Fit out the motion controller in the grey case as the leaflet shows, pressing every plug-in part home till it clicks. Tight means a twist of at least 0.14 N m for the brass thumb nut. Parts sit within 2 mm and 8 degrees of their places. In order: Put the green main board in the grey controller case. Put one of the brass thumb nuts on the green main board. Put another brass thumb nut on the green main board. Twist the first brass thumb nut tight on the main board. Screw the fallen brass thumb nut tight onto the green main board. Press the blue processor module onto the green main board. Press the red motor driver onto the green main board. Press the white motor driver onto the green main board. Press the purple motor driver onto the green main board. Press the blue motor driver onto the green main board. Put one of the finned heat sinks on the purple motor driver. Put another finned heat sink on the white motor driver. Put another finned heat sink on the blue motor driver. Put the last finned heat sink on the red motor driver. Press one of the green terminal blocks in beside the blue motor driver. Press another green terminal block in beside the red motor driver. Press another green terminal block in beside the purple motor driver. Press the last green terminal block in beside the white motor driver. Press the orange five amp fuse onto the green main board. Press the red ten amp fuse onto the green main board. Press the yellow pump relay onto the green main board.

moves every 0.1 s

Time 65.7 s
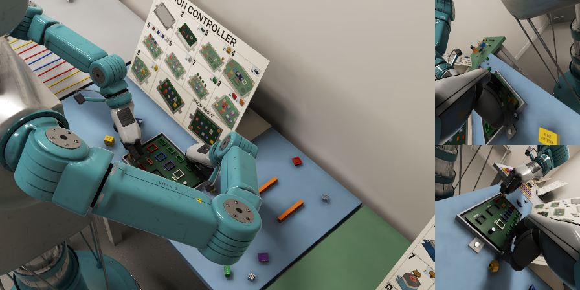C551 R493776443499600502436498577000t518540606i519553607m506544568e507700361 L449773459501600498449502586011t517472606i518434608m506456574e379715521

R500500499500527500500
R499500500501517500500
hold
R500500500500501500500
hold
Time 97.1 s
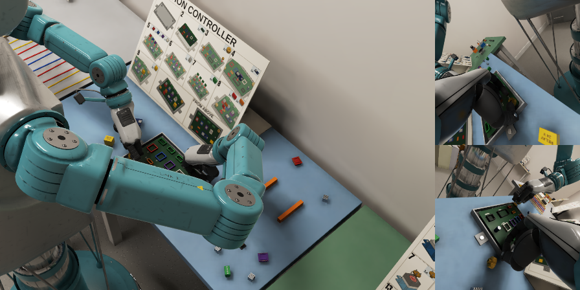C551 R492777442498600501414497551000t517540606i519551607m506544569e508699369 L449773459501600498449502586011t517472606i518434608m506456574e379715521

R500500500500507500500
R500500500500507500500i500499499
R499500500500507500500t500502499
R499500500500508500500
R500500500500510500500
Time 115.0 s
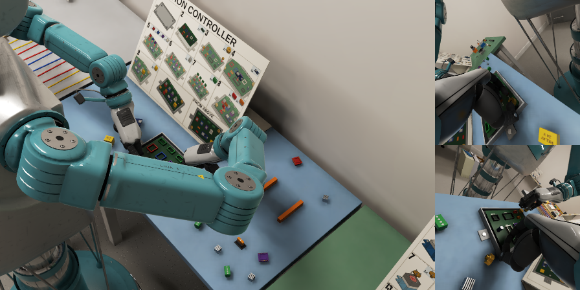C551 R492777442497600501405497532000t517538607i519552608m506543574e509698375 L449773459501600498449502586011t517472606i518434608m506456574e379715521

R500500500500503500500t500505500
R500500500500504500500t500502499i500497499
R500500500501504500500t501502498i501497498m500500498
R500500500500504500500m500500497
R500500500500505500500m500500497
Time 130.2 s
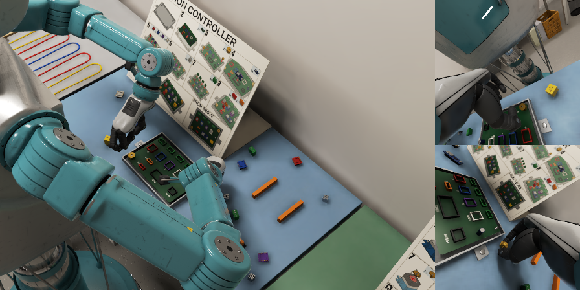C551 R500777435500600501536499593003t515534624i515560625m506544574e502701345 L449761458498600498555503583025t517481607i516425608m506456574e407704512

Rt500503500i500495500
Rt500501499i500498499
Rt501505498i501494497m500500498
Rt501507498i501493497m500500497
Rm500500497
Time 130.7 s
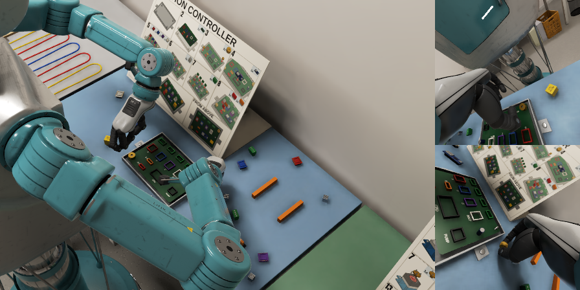C551 R500777435500600501536499593002t515534624i516558625m506544573e502701345 L449761458498600498555503583025t517481607i516425608m506456574e407704512

Rt501507498i501495499m500500497
Rm500500497
Rm500500497
hold
Rm500500497
hold
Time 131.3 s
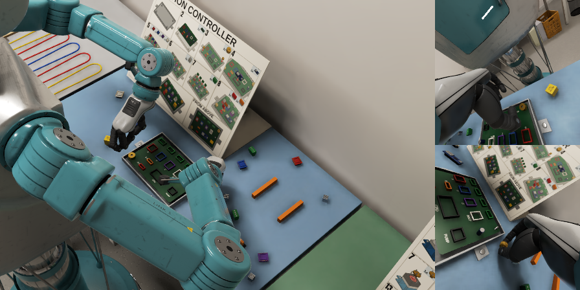C551 R500777435500600501536499593001t515535624i516558625m506544567e502701345 L449761458498600498555503583025t517481607i516425608m506456574e407704512

hold
Ri501493498m500500497
hold
hold
R500496500
R500489500500501499500
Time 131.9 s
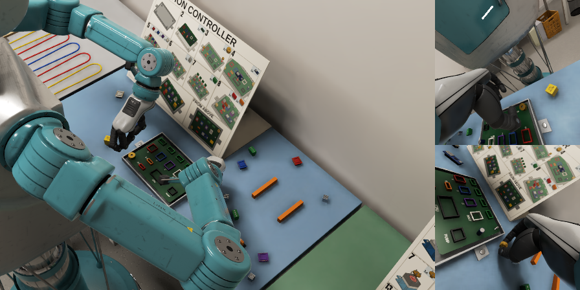C551 R500777435500600501536499593001t515535624i516558625m506544564e502701345 L449761458498600498555503583025t517481607i516425608m506456574e407704512

R501482501500505499500
R503478503500511500500
R506481504500521501500
R510489507500532500500
R512496508500539500500e498522525
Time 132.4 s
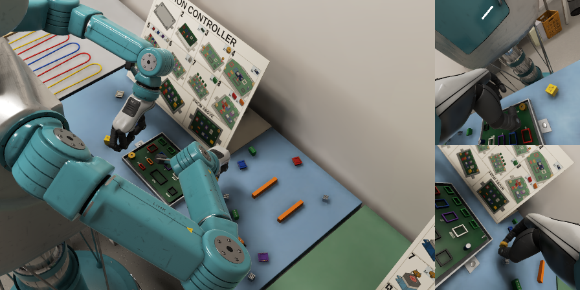C551 R502768436500600501561499579001t515535624i516558625m506544564e502702347 L449761458498600498555503583025t517481607i516425608m506456574e407704512

R513499509500543500500e497525533
R513501510499544500500e495527539
R513504509499544500500e492527543
R511509508499540500500e490524540
R509515507499533500500
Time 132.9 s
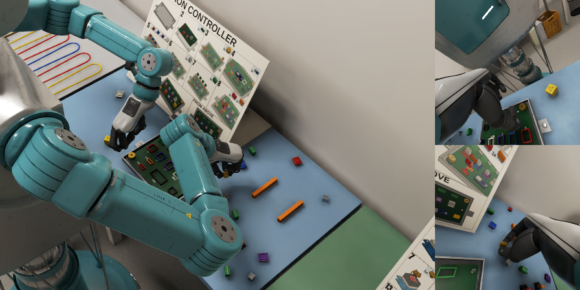C551 R509769441500600500599500514001t515535624i516558625m506544564e499715365 L449761458498600498555503583025t517481607i516425608m506456574e407704512

R506518505500523500500
R503516502500512500500
R501511500
hold
R500501500500500499500
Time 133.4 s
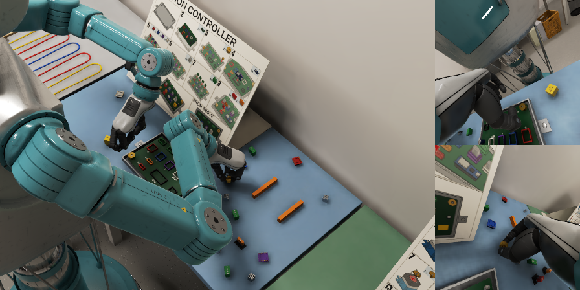C551 R511776442500600500600500493001t515535624i516558625m506544564e495720372 L449761458498600498555503583025t517481607i516425608m506456574e407704512

hold
hold
hold
R500501500
hold
R500502500
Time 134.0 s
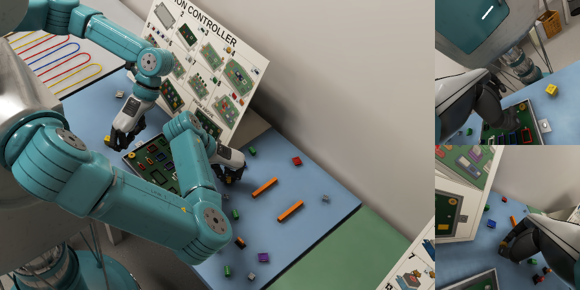C551 R511776442500600500600500493001t515535624i516558625m506544564e495720372 L449761458498600498555503583025t517481607i516425608m506456574e407704512

R500503500
R500503500
R500503500
R500503500
hold
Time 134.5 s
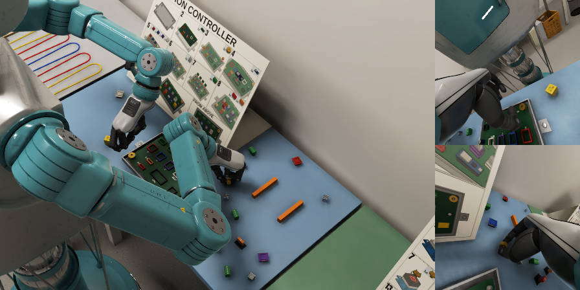C551 R511777442500600500600500493001t515535624i516558625m506544564e495721372 L449761458498600498555503583025t517481607i516425608m506456574e407704512

R500503500
hold
R500500500
hold
hold
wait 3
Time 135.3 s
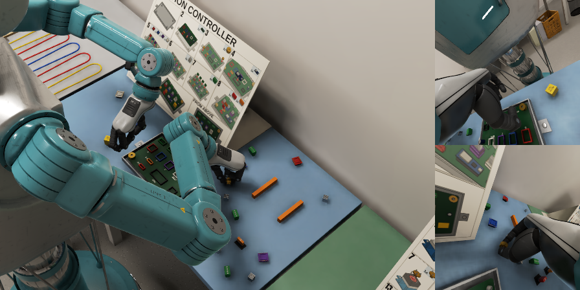C551 R511777442500600500600500493001t515535624i516558625m506544564e495721372 L449761458498600498555503583025t517481607i516425608m506456574e407704512

Rt501505499i500496499m500501499
Rt500501500i500499500m500500499
Rt500499500i500501500m500499500
Rt500499500i500501500m500499501
Rt500498500i500502500
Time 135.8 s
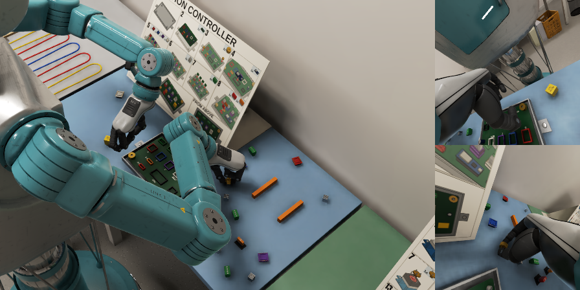C551 R511777442500600500600500493004t515533624i516559625m507544563e495721372 L449761458498600498555503583025t517481607i516425608m506456574e407704512

Rt500498500i500503500
Rt500495500i499507500m500500502
Rt500496500i499508500m500500504
Ri499507500
Ri499505500m500500507
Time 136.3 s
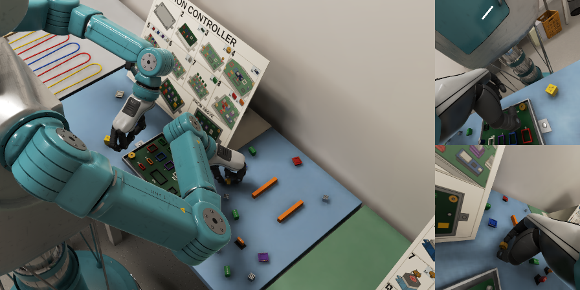C551 R511777442500600500600500493012t515528624i515567625m507544568e495721372 L449761458498600498555503583025t517481607i516425608m506456574e407704512

hold
Rm500500505
Rt500503500i500498500
Rt501507499i501493499m500500499
Rt501508498i501492498m500500497
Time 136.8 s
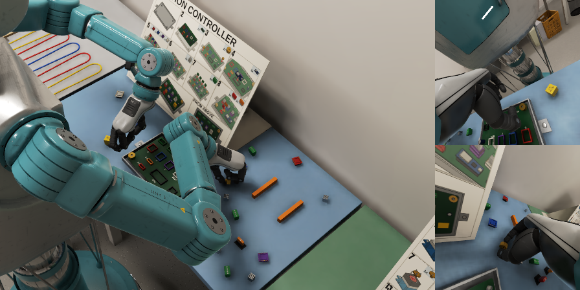C551 R511777442500600500600500493007t515532624i515565625m507543572e495721372 L449761458498600498555503583025t517481607i516425608m506456574e407704512

Rt500496500i500501500m500500499
R500496500t499487501i499509501m499500502
R500490500i499510501
R500486500m500500502
R500486500501498500500
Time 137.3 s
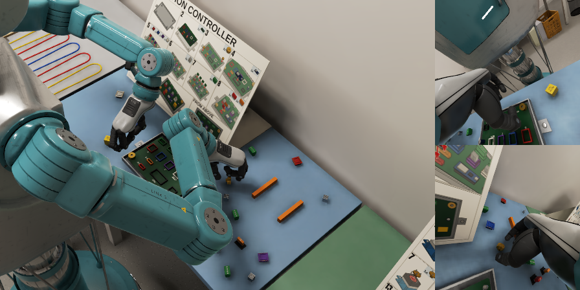C551 R511773442500600500600500493022t515521624i515573625m506543574e495720371 L449761458498600498555503583025t517481607i516425608m506456574e407704512

R501490500504491500500
R502495499509482501500
R504500497514472502500
R505501497518463505500e504476442
R505501496518461507500e497479445
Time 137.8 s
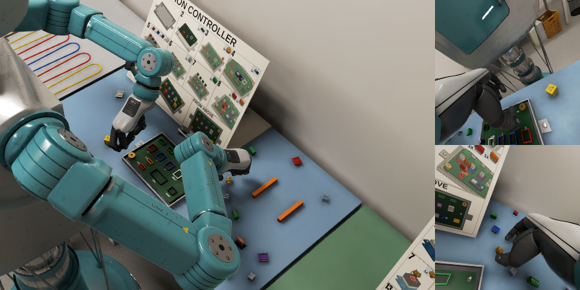C551 R512772442494598517595501531023t515521624i515573625m507543574e498713354 L449761458498600498555503583025t517481607i516425608m506456574e407704512

R505500497516465508500e495483460
R505500499514469508500e502481477
R505500500512473508500
R505500500509479507500
R506499500506484506500
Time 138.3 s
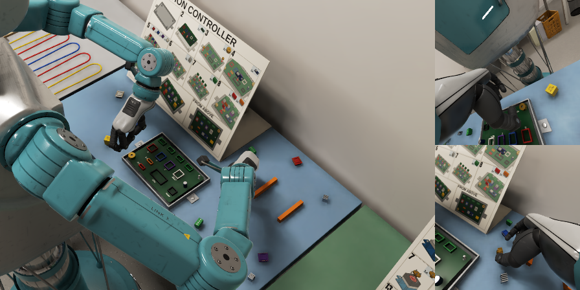C551 R513772442468590528566500575023t515521624i515573625m507543574e500702344 L449761458498600498555503583025t517481607i516425608m506456574e407704512

R505500499505487506500
R505500500504488505500
R504501501504487505500e498510507
R502500501504486506500e494519508
R502501500504484507500
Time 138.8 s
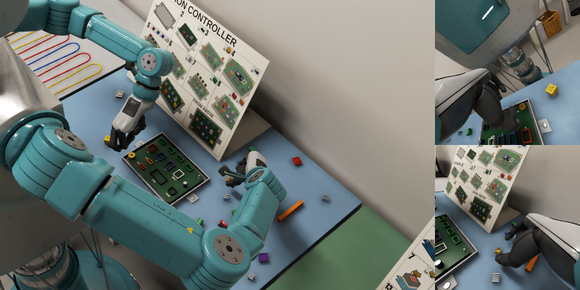C551 R515772442451584524544500590023t515521624i515573625m507543574e502703348 L449761458498600498555503583025t517481607i516425608m506456574e407704512

R504501501504480509500
R505502502504475511500
R504501503504475512500
R502500503503480510500
R501500501501486506500
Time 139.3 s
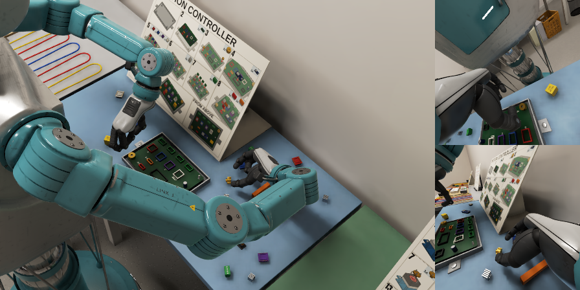C551 R516772442430571507508497600023t515521624i515573625m507543574e502711369 L449761458498600498555503583025t517481607i516425608m506456574e407704513

hold
R500502499
R500502500499499500500
hold
hold
